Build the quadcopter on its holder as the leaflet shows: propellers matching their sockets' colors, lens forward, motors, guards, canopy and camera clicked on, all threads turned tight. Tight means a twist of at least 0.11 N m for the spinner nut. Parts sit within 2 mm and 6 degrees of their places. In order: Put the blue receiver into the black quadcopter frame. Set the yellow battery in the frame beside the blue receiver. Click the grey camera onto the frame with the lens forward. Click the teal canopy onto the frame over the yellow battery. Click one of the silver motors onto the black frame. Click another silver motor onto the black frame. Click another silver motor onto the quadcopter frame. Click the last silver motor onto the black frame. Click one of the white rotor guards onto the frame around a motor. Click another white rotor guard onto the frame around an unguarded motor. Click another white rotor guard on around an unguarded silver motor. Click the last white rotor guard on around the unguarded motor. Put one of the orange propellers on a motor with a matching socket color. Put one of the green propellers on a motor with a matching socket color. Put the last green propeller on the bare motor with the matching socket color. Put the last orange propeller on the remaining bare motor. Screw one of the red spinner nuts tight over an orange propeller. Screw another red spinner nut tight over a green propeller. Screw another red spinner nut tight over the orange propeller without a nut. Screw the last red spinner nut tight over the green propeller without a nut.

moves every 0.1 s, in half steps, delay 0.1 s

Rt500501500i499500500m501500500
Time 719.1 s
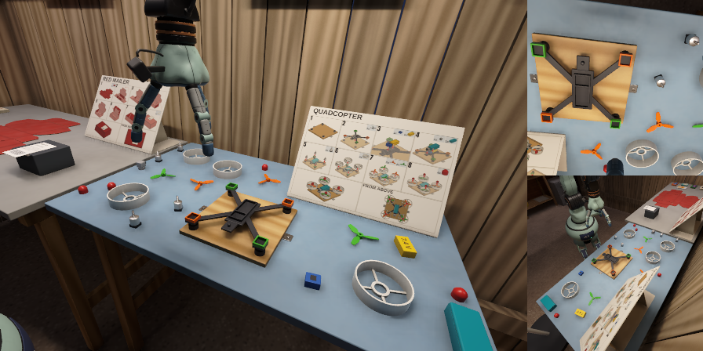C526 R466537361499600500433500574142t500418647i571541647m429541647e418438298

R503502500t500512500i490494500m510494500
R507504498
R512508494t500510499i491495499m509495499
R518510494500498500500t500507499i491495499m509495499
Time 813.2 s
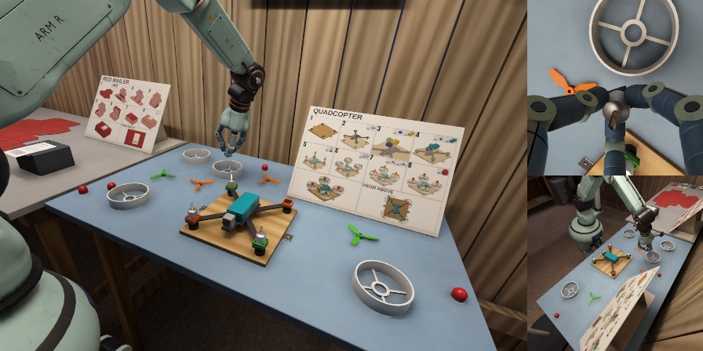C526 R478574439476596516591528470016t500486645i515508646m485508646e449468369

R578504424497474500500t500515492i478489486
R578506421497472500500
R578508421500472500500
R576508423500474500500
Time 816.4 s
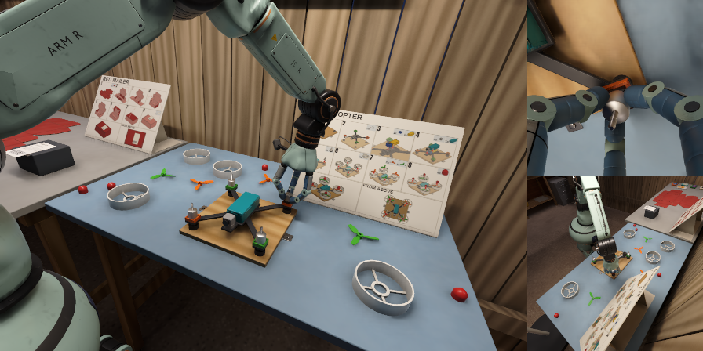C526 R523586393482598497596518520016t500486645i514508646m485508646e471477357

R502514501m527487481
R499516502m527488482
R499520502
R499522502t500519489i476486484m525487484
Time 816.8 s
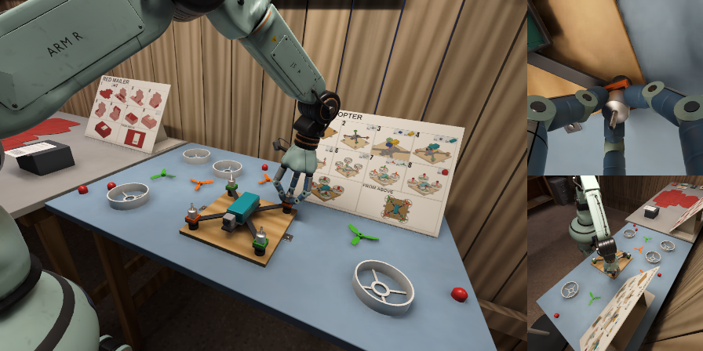C526 R523587393483598497596518520016t500486646i514508645m485508645e472477358

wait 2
R499520502
R499516502
R499512502
R499506502
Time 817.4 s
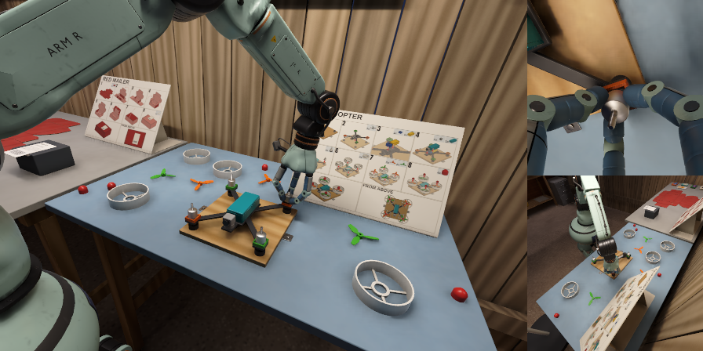C526 R523587393483598497596517520016t500485646i515508645m485507645e472477358

R499500502
R500496500
R500496500
R500496500m525486483
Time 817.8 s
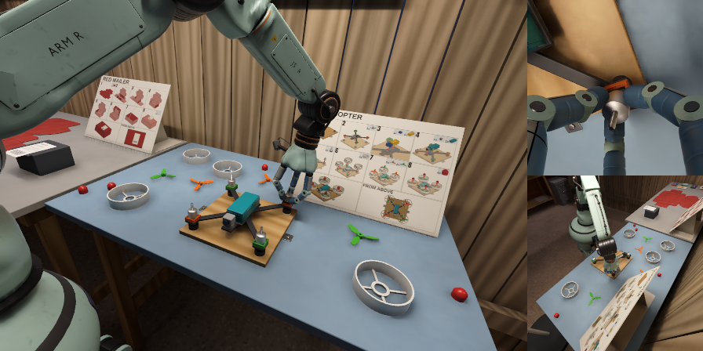C526 R523587393482598497596518520016t500486645i514508645m485508646e472477358

hold
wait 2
R500498500
R500494500
hold
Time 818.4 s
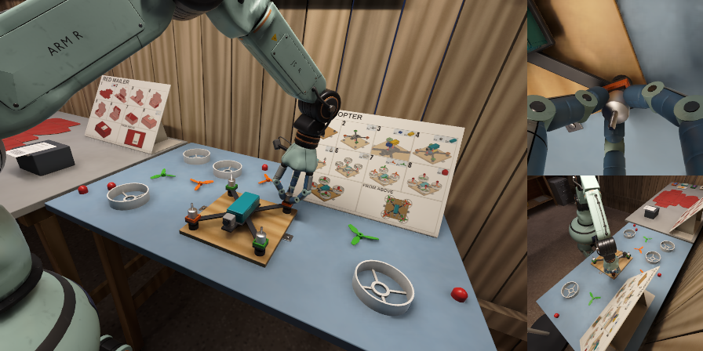C526 R523586393482598497596518520016t500486645i514508645m485508646e471477357

hold
hold
R500494500
R500488500
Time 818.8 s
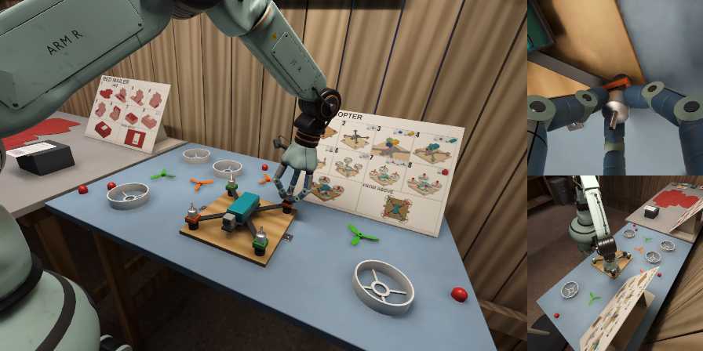C526 R523585393482598497596518520016t500486645i514508645m485508646e471476357

R500488500
R500492500
R500496500t500519490m526485482
R500498500
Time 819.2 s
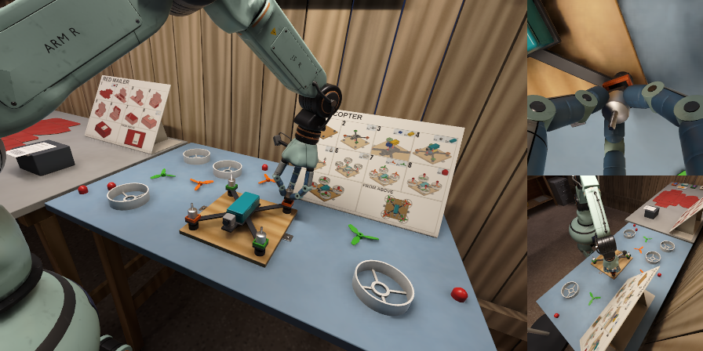C526 R523583393482598497596518520016t500486645i514508645m485508646e471475357

hold
hold
R500504500500498500500
R498508499501498498500
R500508500
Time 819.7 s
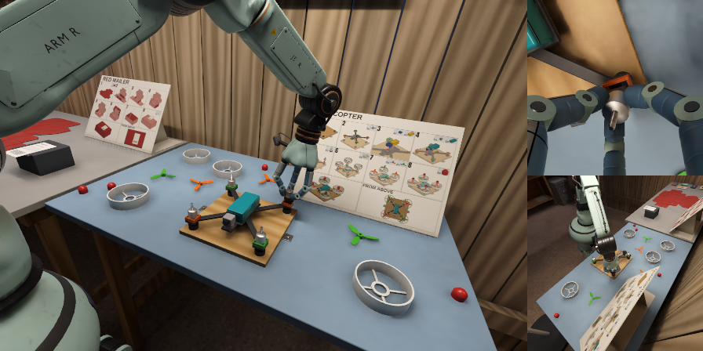C526 R523584393482598497596518521016t500486645i514508645m485508646e471475357

R500504500
R500506500498500499500
R500506500
R500508500
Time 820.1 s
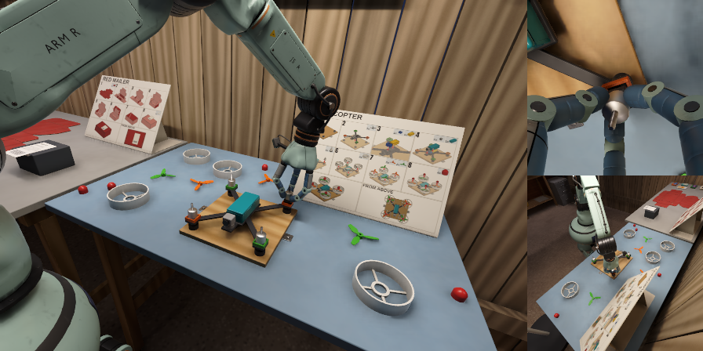C526 R523585393483599497596517521016t500486645i514508645m485508646e471476357

R500510500
hold
hold
hold
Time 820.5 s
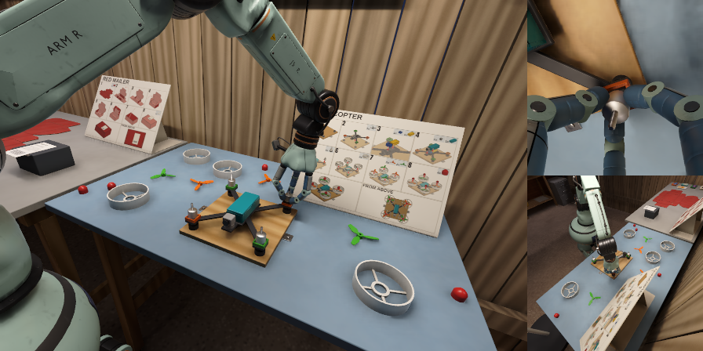C526 R523587393483599497596517521016t500486645i514508645m485508646e471476357

R500502500
R500506500
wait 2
Rt500510495i487492493m514492492
Rt500499500i499500500m501500500
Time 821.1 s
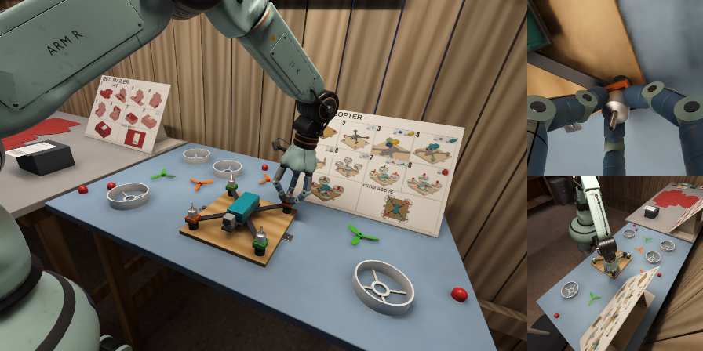C526 R523587393483599497596517521016t500486645i514508645m485508646e471477358

Rt500498500i502501500m498501500
Rt500497500i503502500m496502500
Rt500493500i505504500m494504501
Rt500492500i506504500m493505501
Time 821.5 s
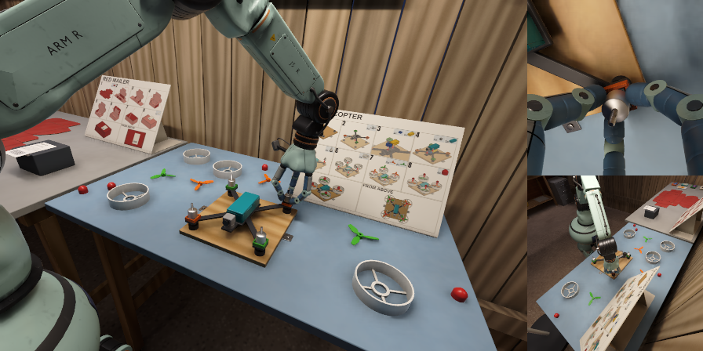C526 R523587393483599497596517521020t500482646i517509646m484508645e471477358

Ri503502500m493506501
Rt500498500m496503501
R500500500501500498500m499500501
R500496500502500494500m501499500
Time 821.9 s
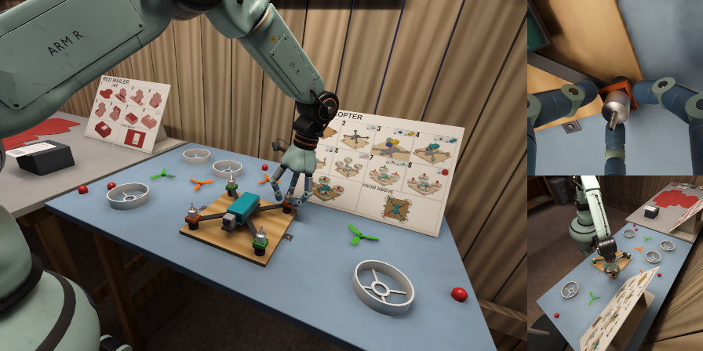C526 R523587393483599497596517521035t500475646i521512646m477514646e471477358

R499494502502500488500i500500501
R499494502502500484500
R497494500502500484500
R497494500503500487500
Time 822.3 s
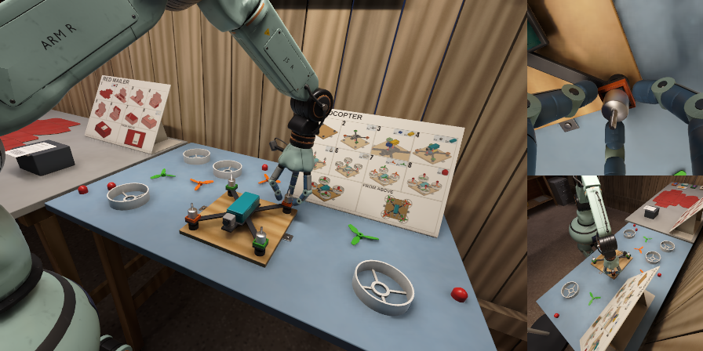C526 R523587393491600499597509521034t500475646i522512647m478513646e468473357

R500498500502500488500
R500498500
R500498500500500497500
hold
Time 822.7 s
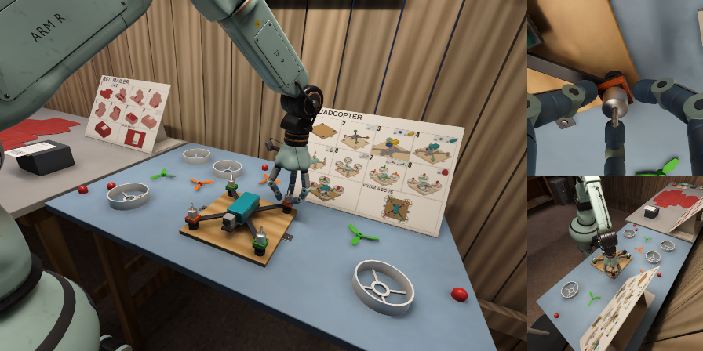C526 R523586393499600500598501521034t500475646i522512647m478513646e465470356

R500500500501500498500
hold
hold
hold
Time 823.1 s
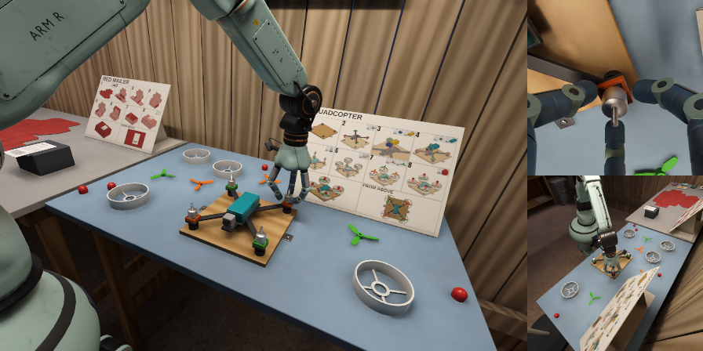C526 R523586393500600500598500521034t500475646i522512647m478513646e465469356

Rt500504500i495497499m504498500
hold
Rt500504501i495497500m504498500
Rt500504500i496498500m504498500
Rt500504500i496498500m504498500
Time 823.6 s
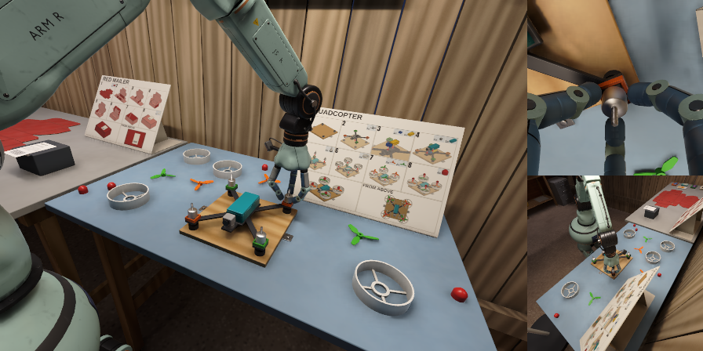C526 R523586393500600500598500521026t500479646i517510646m481511646e465469356

Rt500505500i496497500m504498500
Rt500504500i496497500m504498500
Rt500503498i495497497m505497497
Rt500511494i485491490m515491491
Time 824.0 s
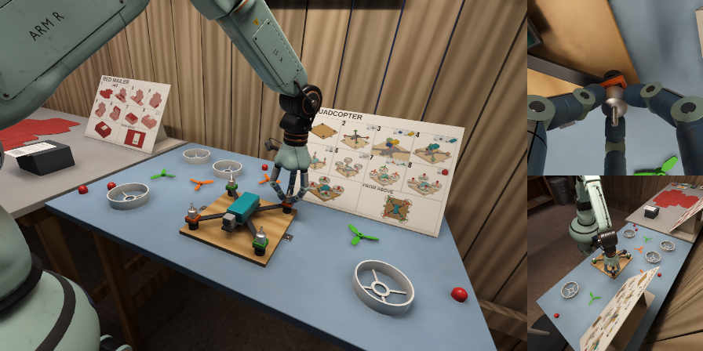C526 R523585393500600500598500521019t500483647i514508647m484509647e465469356

Rt500519489i476487483m524486484
Rt500520489i475486483m525486483
Ri476487483
hold
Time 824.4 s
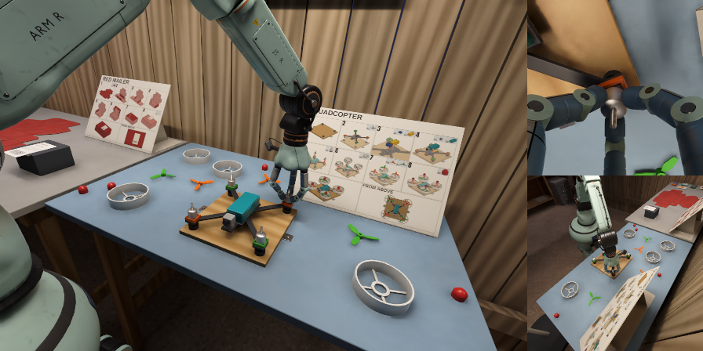C526 R523586393500600500598500521015t500484646i512507645m485508646e465469356

hold
R500504500i477486484
R500508500
R500512500
R500516500
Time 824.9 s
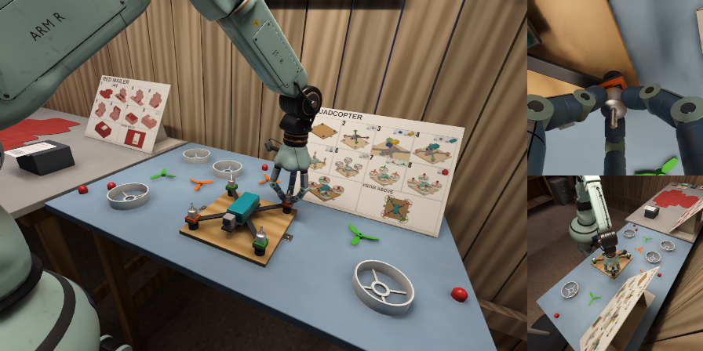C526 R523586393500600500598500521015t500484646i512507645m485508646e465469356

R500520500
R500522500
hold
hold
hold
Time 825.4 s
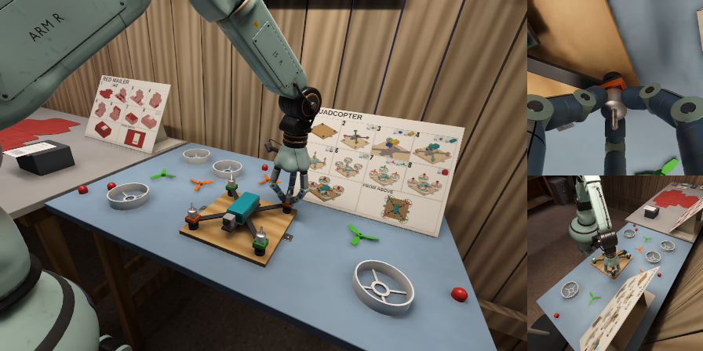C526 R523587393500600500598499521015t500484645i512507645m486508645e465470357

R500516500
R500508500
R500502500
R498498499
R498494499
R500492500
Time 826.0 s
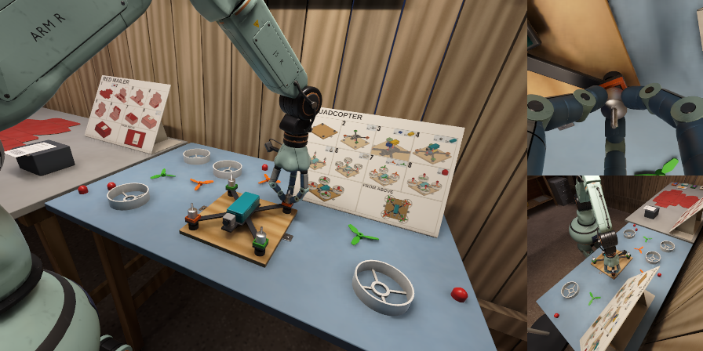C526 R523586393500600500598500521015t500484645i512507645m486509646e465469356

hold
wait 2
R500500500t500510495i487493493m513492493
R500504500t500501500i499500500m501500500
Rt500498500i502501500m498501500
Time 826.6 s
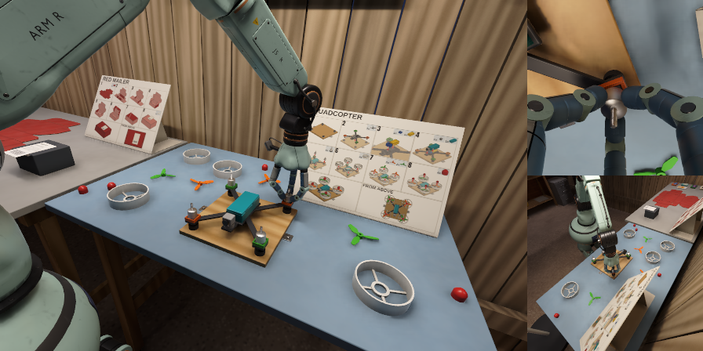C526 R523585393500600500598500521016t500484646i512507646m485508646e465469356

R500498500t500496500i503502500m497502500
R500490500t500489500i511506500m492505500
R500480500t500477500i522512500m480511500
R500468500t500469500i529516500m472516500
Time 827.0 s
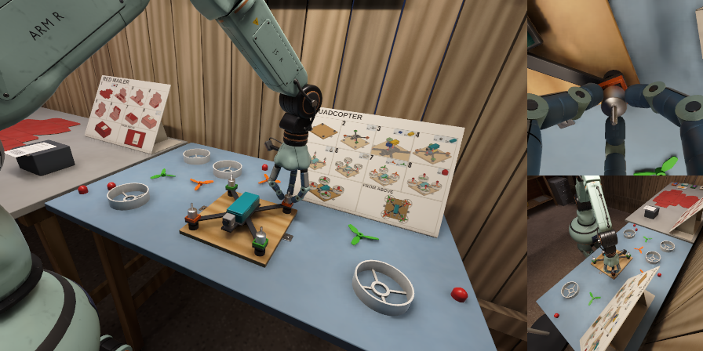C526 R523585393500600500598500521026t500478646i517510646m481511646e464469356

R499460502t500464500i532519500m468518500
R492464507i524514500m477514500
R485468516t500486500
R475480531
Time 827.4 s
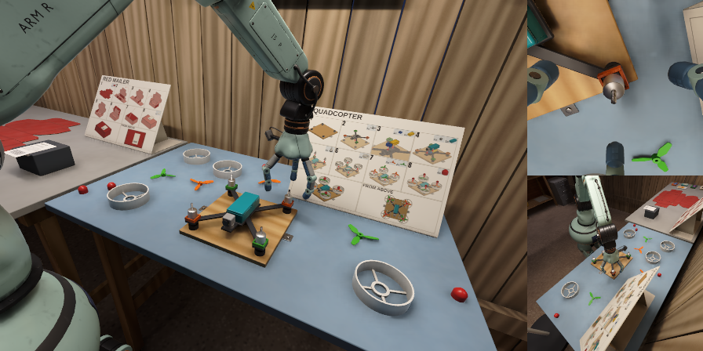C526 R523577394500600500598500521104t500439647i551530647m448530647e462465354

R465490544
R458498553m499500500
R453502560
R450506563
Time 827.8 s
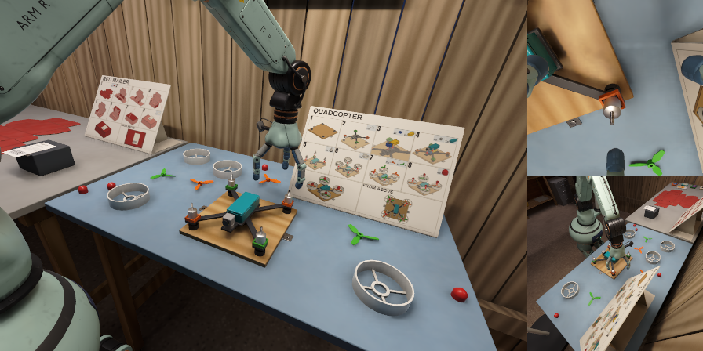C526 R516574403500600500598500521115t500434647i557533647m444533647e458464357

R452506561
R450508563
R452508561
R450510563
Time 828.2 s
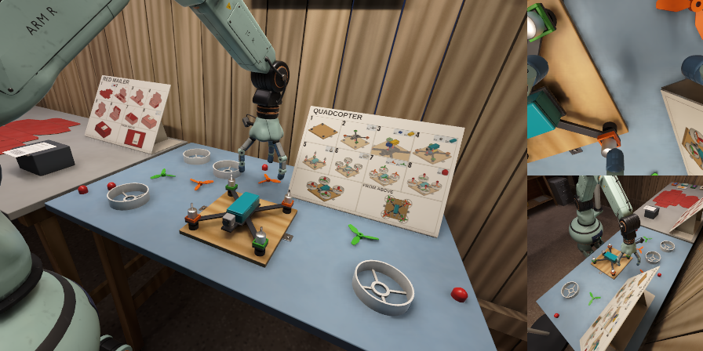C526 R505576417500600500598500521115t500434647i557533647m443533647e454466363

R450512560
R449512561
R450514563
R450514563
